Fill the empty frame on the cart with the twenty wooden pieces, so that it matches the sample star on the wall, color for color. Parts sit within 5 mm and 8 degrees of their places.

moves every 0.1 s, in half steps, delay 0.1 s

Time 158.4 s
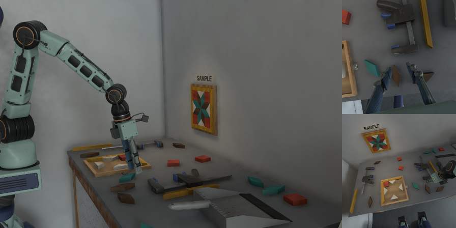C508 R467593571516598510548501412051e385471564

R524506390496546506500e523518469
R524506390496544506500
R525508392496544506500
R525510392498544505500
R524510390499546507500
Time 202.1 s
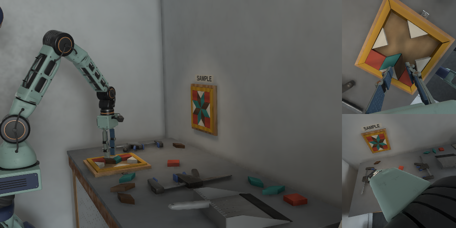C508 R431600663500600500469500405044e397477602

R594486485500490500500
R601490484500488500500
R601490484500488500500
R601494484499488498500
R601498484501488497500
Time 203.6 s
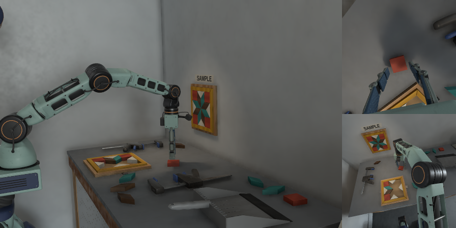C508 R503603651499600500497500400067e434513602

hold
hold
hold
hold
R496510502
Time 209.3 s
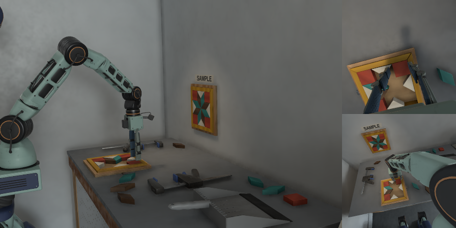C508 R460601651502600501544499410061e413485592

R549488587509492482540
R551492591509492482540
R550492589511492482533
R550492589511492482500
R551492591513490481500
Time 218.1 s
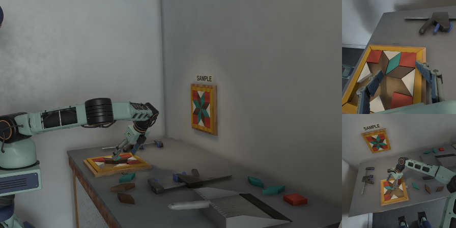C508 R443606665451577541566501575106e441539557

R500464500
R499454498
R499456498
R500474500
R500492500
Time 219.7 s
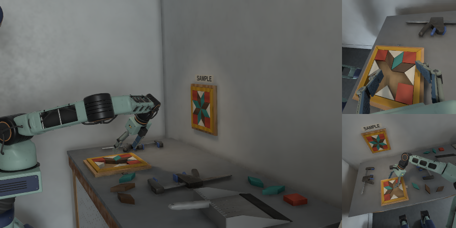C508 R447596658452577541566502575106e443534551

B500475500
B500473500
B500470500
B500468500
B500466500
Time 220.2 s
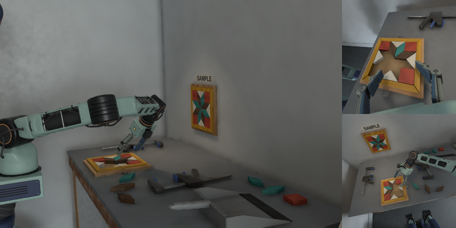C508 R453596645452577541566502575106e449534538

B500466499
B500465499
B499463500
B499462500
B500461500
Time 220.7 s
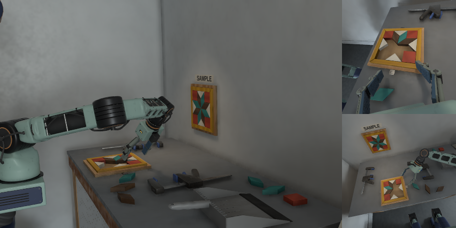C508 R462596624452577541566501575106e459534516

B500462500
B500462500
B500462500
B500463500
B500463500
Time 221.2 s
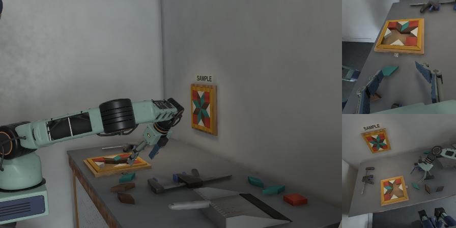C508 R472597605452577541566502575106e468534497

B500464500
B500466500
B499468500
B499469500
B500470500
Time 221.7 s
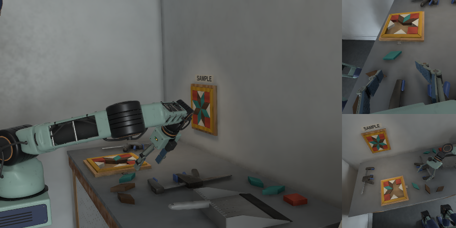C508 R479596588452577541566501575106e476534480

B500473500
B500476500
B500479500
B500481500
B500484500
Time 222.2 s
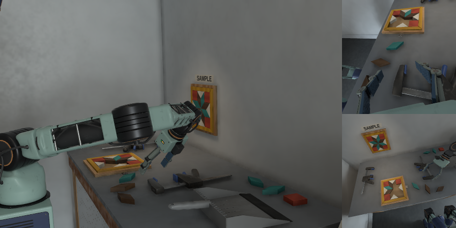C508 R485596576452577541566501575106e481534468

B500487500
B500490500
B500493500
B500496500
hold
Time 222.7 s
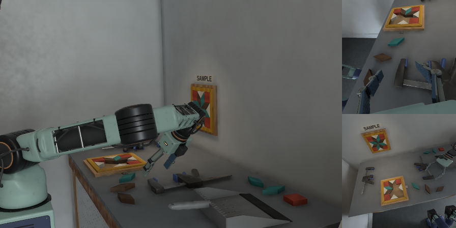C508 R487596572452577541566501575106e484534463

hold
R525498493500512500462
R553494486499528498500
R580490478499542498500
R596490473497550499500
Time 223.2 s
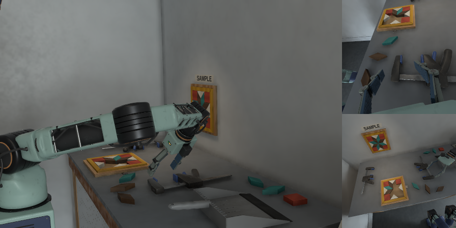C508 R497595569461578549579501561087e481532459

R607488470497554499500
R607488470496556497500e481476474
R607488470496556497500
R607488470497556499500
R609488469497556499500
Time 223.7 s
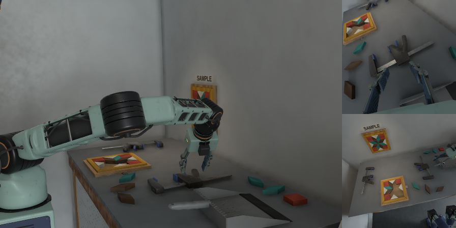C508 R524593562488580559598502518068e477526453

R607490470496556497500
R606494471496556497500
R608496472496556500500
R607500470496556502500
R609502469496558500500e508480545
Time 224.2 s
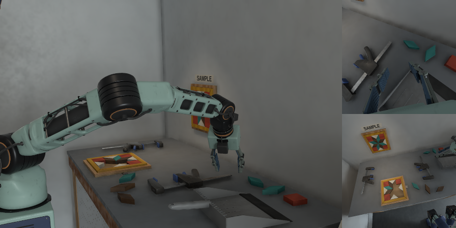C508 R557591552521582553592502460068e476516460

R607504470496556500500e512488554
R606510471497556499500
R606522471496556502500
R604530472496556502500
R599538471496554502500
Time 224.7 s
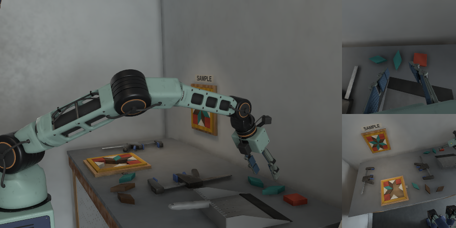C508 R584594544541584535563501423068e480516473

R591538473498548501500
R568538480497538499500
R543538489497526499500
R522524496
hold
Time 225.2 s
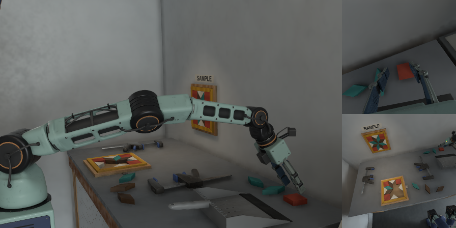C508 R602603539550585518533501406068e486531493

hold
R498500501
R500502500
hold
hold
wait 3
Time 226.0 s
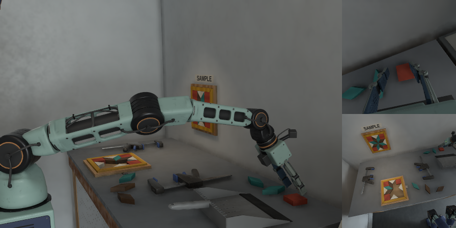C508 R603603539550585518533500406068e487532494

R501498502
hold
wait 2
R500502485
R500504471
R501508478
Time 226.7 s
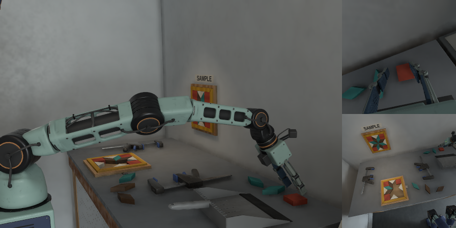C508 R603603538550585518533500406068e487532493

R501514493
R500518500
R500516500
R500510500
R500504500500500500477
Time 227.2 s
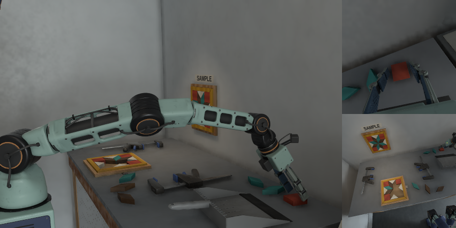C508 R603607535550585518533500406068e487533491

R500502500
R500502500
hold
R500502500
hold
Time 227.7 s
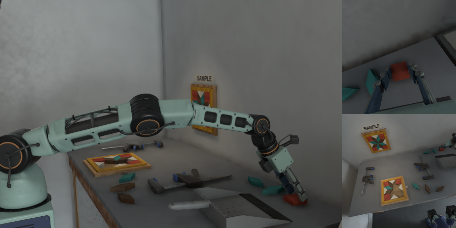C508 R603607535550585518533500406054e487533491

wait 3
R500492500
R496480502
R478462515500494500500
R454450528499488498500e481436469
R432444538499482498500
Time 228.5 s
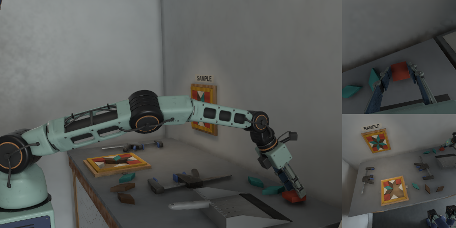C508 R601603536550585519535500406053e486529490

R417446545500476500500
R416450548498476501500
R415454549498476501500
R411466550501474502500
R405480553501472502500
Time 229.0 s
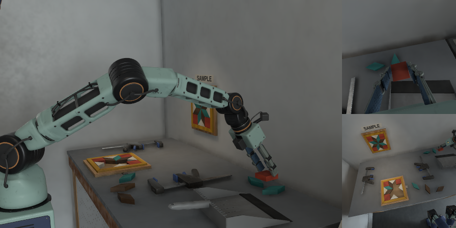C508 R580590548547584527552498415053e476507482

R404494555500472500500
R404500555500474500500e475470485
R403504556500474500500e478476486
R404504554500472500500
R404506554500472500500
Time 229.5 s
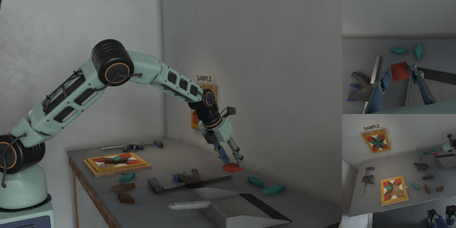C508 R553587562540583538572497430053e468496478

R404506554500472500500
R404508554500472500500
R405508553500474500500
R405506553502474499500
R402506554502474499500
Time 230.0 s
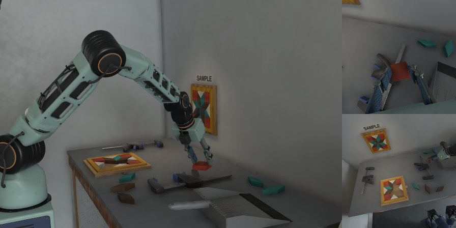C508 R527589577530583547587496451053e463491479

R404506554500472500500e500498509
R405508553500472500500e502502510
R403508552502472499500e501500517
R405506551502474499500e501498522
R405506553500474500500e503500525
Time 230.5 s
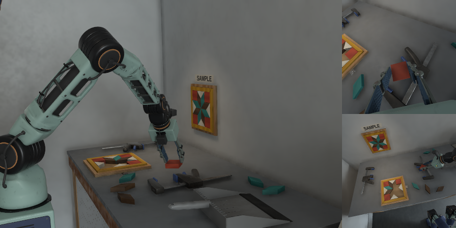C508 R500591592518582554597495475053e461489483

R405508553500474500500e505504529
R403508552502474499500
R403506552502474499500
R406504550502474499500
R401508553500472500500
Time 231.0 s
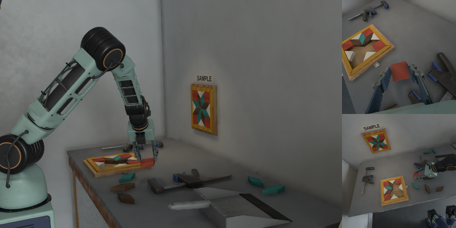C508 R474593606506582557600494499053e461488492

R403508552502472499500
R403506552502474499500
R403506552503474501500e509520549
R403506552503474501500e513526551
R408506549502474499500
